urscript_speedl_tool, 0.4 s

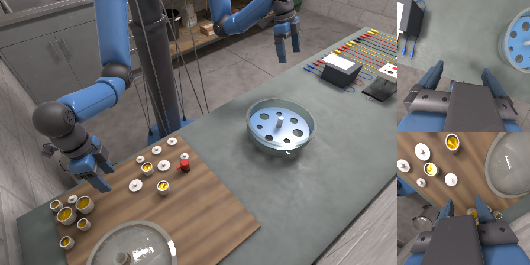R -281 544 323, 17 98 -6, 12 -8 -99, 52. L 330 480 815, 28 92 -27, -71 0 -71, 94. Base. Camera 663, -4 75 66, 100 5 0

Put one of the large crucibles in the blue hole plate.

speedl(in_tool([-0.188, 0.046, 0.025, 0.11, 0.01, 0.36]), a=5) # right
rq_move(115) # right
speedl(in_tool([0.000, 0.000, 0.000, 0.00, 0.00, 0.00]), a=5) # left
rq_move(0) # left
set_base([0.000, 0.000, 0.000])
